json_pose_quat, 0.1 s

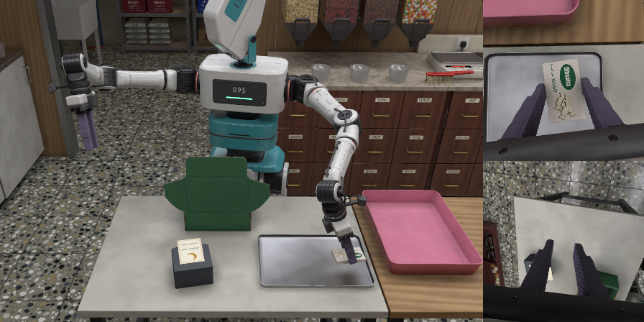R 545 -406 365, 24 18 -95, -96 -13 -27, 32. L 574 436 81, -12 34 -93, 95 31 -1, 57. Base. Camera 1755 297 1072, -85 -15 -50, -18 98 1
{"right": {"position": [0.545, -0.406, 0.365], "rotation": [0.148, -0.750, 0.643, -0.035], "gripper": 0.032}, "left": {"position": [0.574, 0.436, 0.081], "rotation": [0.150, -0.577, -0.796, -0.105], "gripper": 0.057}, "base": [0.000, 0.000, 0.000]}

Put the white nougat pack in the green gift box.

{"left": {"position": [0.553, 0.408, 0.092], "rotation": [0.143, -0.624, -0.763, -0.090], "gripper": 0.055}}
